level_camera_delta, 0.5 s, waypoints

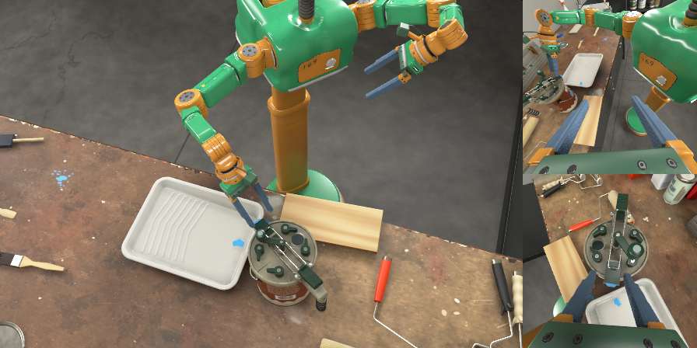R -95 1227 617, 38 86 -35, -74 5 -67, 51. L 200 1071 905, -74 67 -1, 6 8 99, 80. Camera 1492, -6 85 51, 100 7 0

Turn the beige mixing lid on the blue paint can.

R488500496499506493500 L501501500
